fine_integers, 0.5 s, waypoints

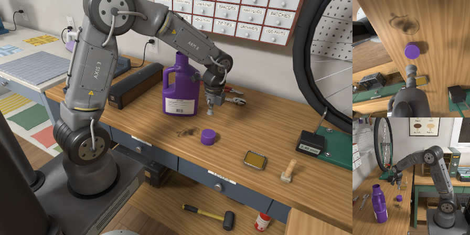R 429 -227 135, 0 0 -100, 99 -11 0, 40. Base. Camera -206 -439 610, 70 39 -60, 50 -86 2
42936,-22658,13511,-23361,-20971,15,4000,0,0,0

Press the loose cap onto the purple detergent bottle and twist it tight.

43166,-23371,9100,-21812,-22633,-24,4000,-12,0,0
